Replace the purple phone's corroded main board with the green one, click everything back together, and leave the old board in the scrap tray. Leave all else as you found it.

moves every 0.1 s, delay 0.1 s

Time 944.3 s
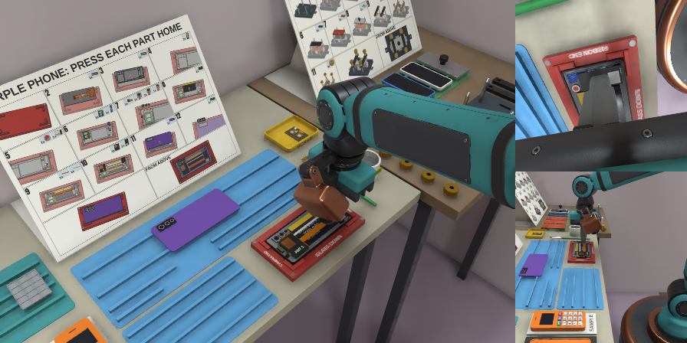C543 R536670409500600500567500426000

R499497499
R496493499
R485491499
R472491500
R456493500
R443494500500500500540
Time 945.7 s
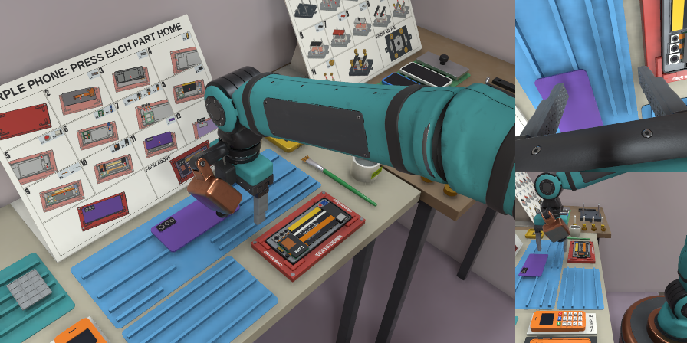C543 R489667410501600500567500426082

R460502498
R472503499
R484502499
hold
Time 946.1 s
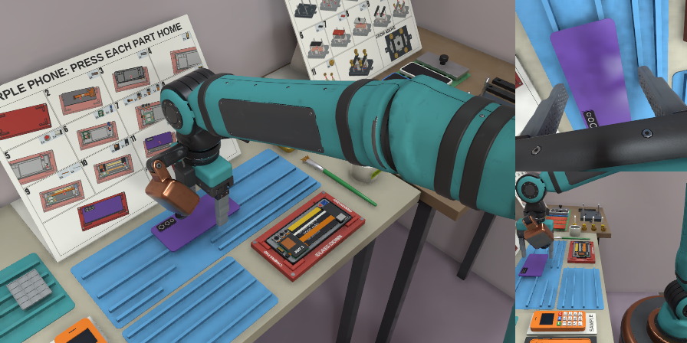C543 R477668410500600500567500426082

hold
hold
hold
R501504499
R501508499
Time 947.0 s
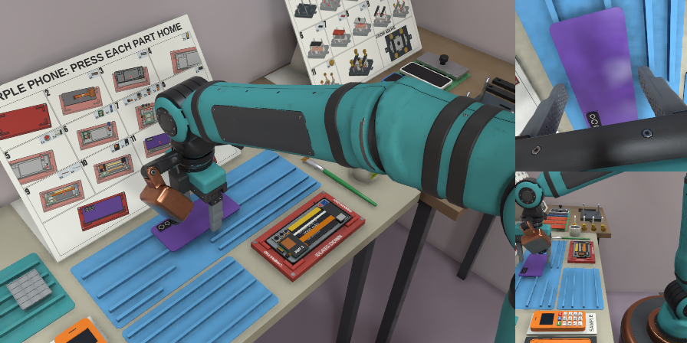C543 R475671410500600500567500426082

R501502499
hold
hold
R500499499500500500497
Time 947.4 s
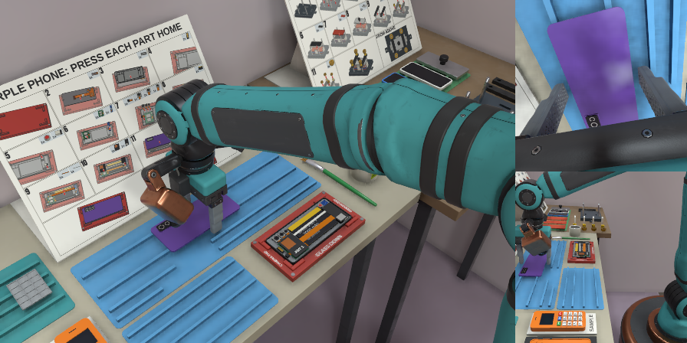C543 R475672410500600500567500426082

hold
R500499499500500500497
R501499499500500500497
R501499499500500500497
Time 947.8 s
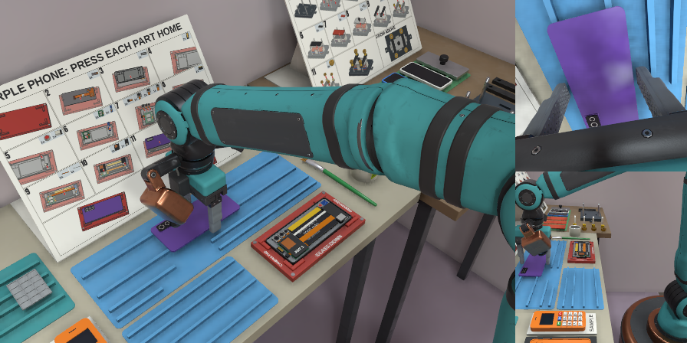C543 R475673410500600500567500426076

R501499500500500500497
R500499500500500500497
R500499499500500500497
R500499499500500500497
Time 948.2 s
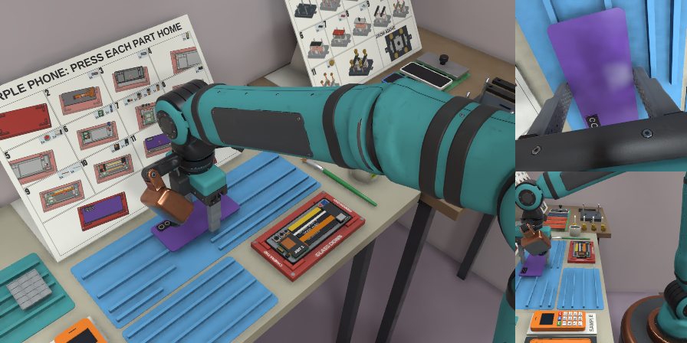C543 R475673410500600500567500426071

hold
R501499499501500500497
hold
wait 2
R501495499
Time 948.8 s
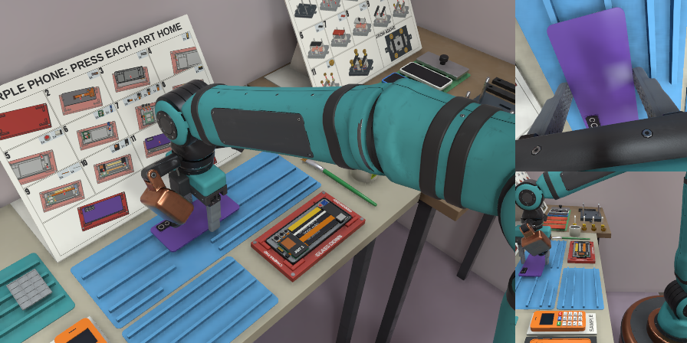C543 R475673410500600500567500426071

R502492499
R509488498
R519486496
R536486494
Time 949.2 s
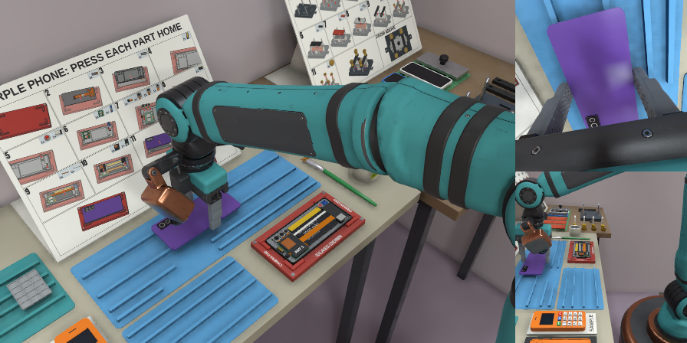C543 R476671410500600500567500426071

R551487492
R563490491
R569493490
R571496490
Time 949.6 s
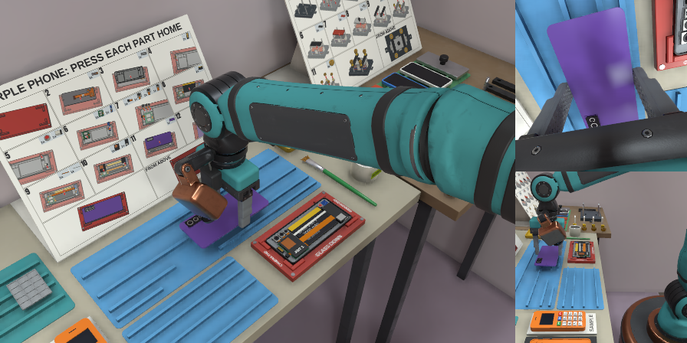C543 R494667407500600500567501426071

R571498489
R568500489
R563501490
R552502492
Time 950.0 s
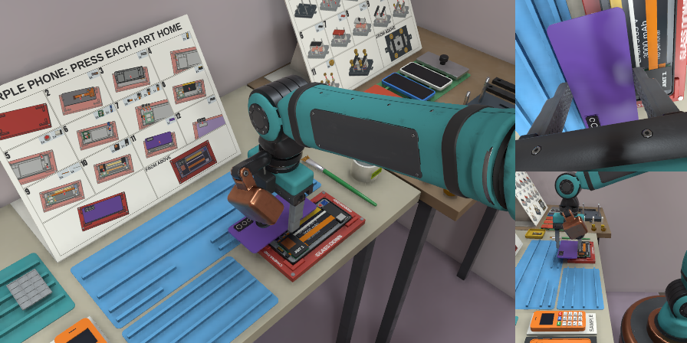C543 R515667404499600500567501426071

R540502494
R527502496
R517503497
R509502498
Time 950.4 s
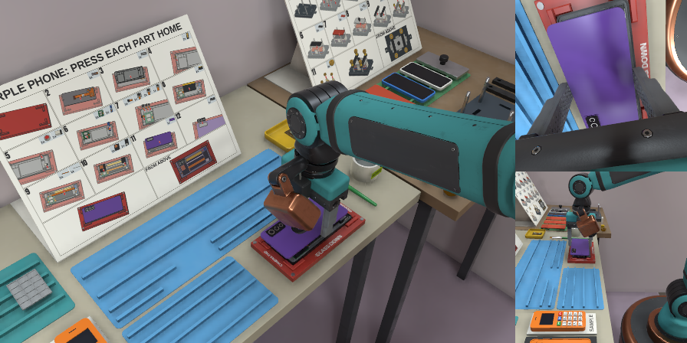C543 R525668402500600500567501426071

hold
hold
hold
R501501500500500500496
R501502500
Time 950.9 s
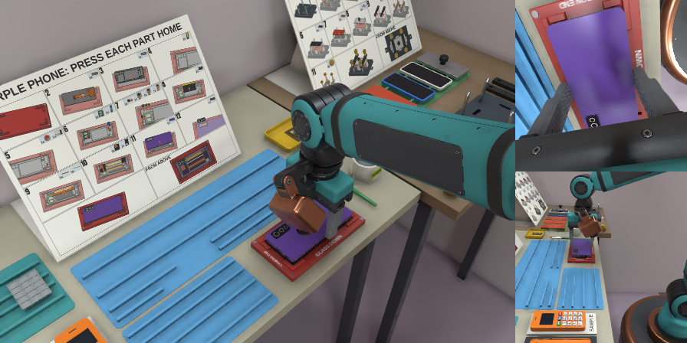C543 R527669402500600500567500426071

R501503500
R501503499
R501502499
R501501499500500501510
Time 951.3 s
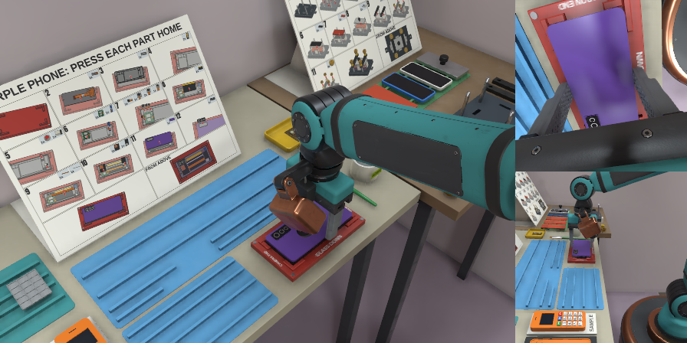C543 R527670402500600500567500426071

R501500499500500501508
hold
R500499499500500500500
R500498499
R500495499
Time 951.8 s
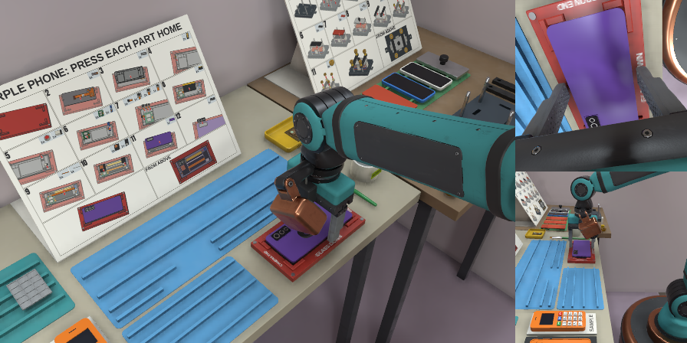C543 R527670402499600500567501426079

R501492499
R501492499
hold
hold
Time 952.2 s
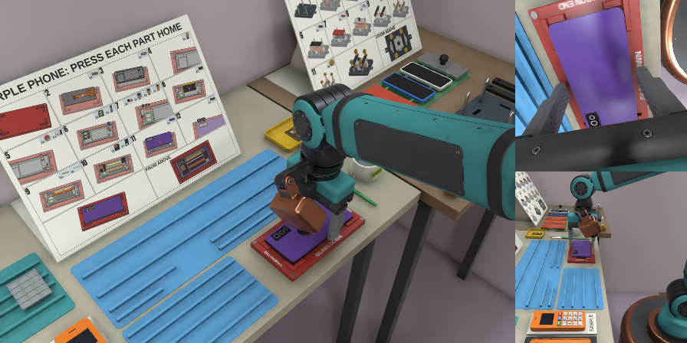C543 R527669402500600500567500426079

R500500500
R500500499500500500466
hold
R500500499
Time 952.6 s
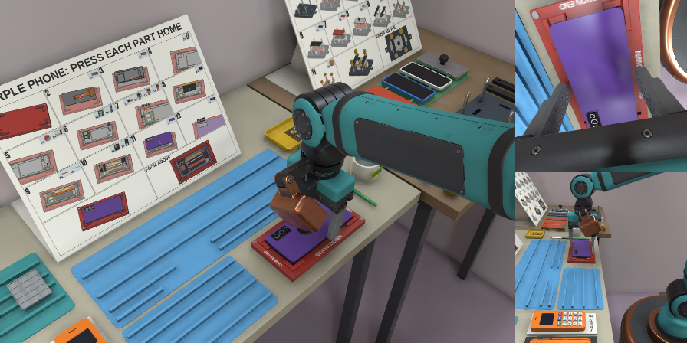C543 R527668402500600500567500426066

hold
R500501500
R501504499
R501508499
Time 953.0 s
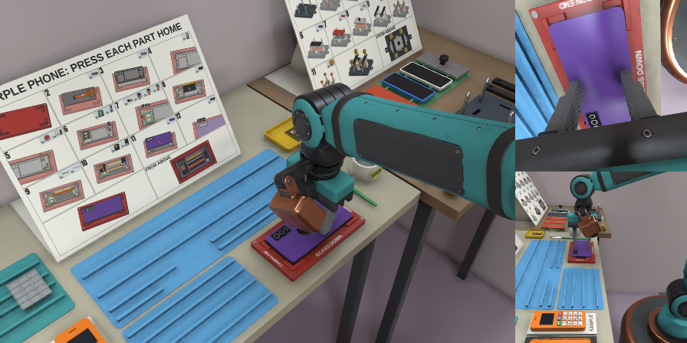C543 R527669402500600500567500426045

R501511499
R501513499
hold
R501509499
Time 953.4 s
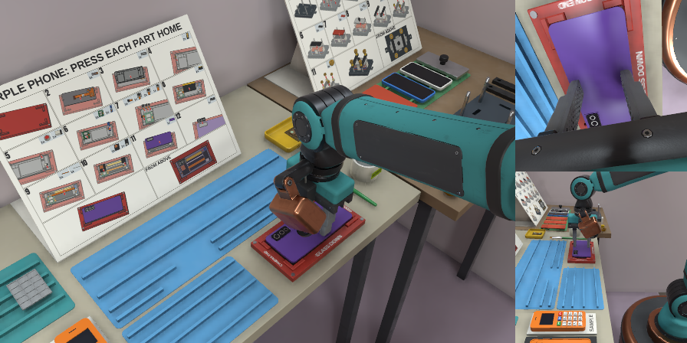C543 R527669402500600500567501426045

R501503499
R501500499
hold
R501500499
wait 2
R501495499
R501490499
R501478499
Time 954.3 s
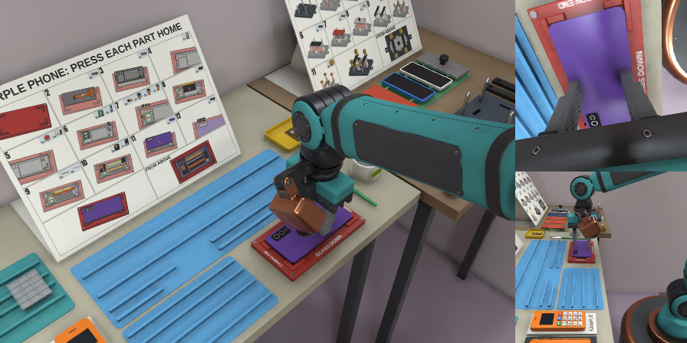C543 R527669402500600500567500426045

R501466499
R500451499
R501441499500500500540
R500436499500500500540
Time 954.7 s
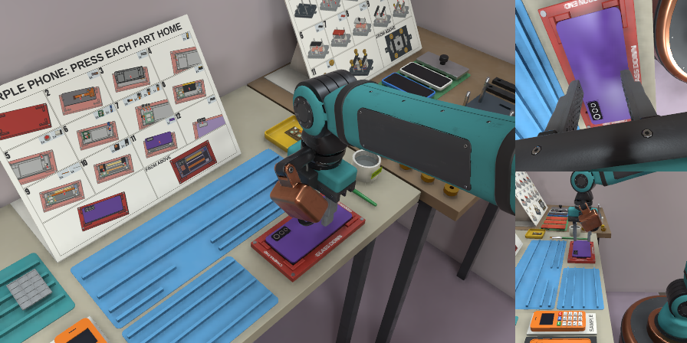C543 R527659402500600500567500426045

R501438499500500500540
R501450499500500500534
R501463499
R500479500
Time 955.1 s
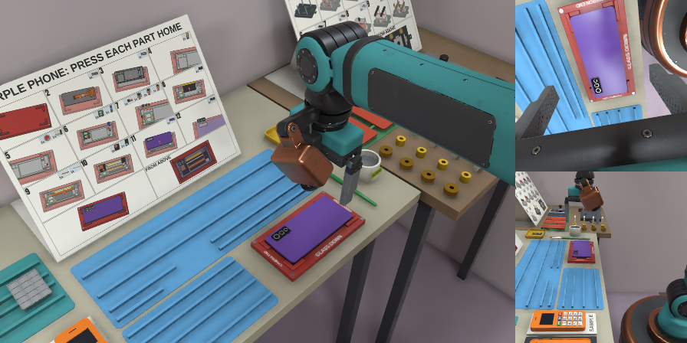C543 R527641402499600500567501426110

R500489500
hold
R501498499
hold
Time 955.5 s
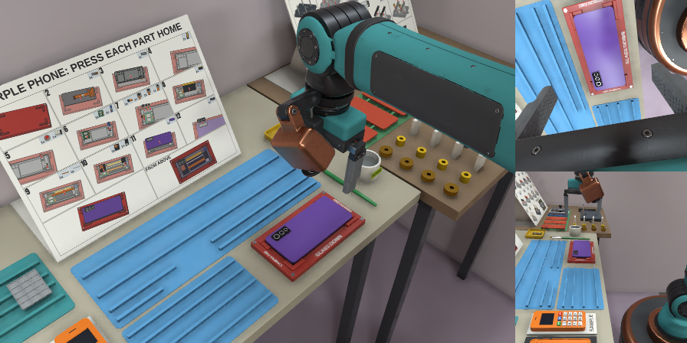C543 R527637402500600500567500426110

hold
hold
hold
hold
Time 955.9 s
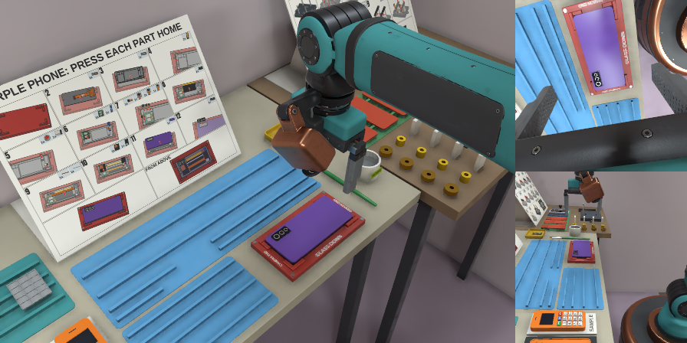C543 R527637402500600500567500426110

hold
hold
hold
hold
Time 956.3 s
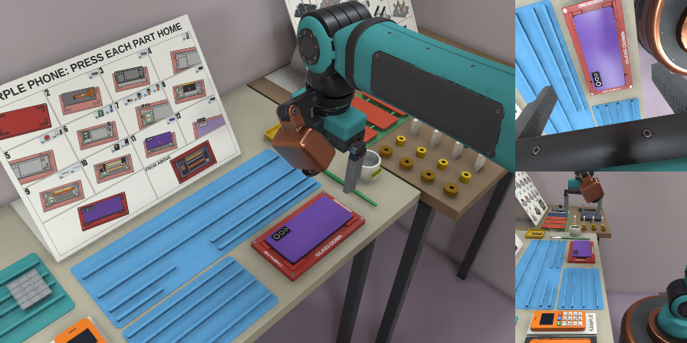C543 R527637402500600500567500426110

done
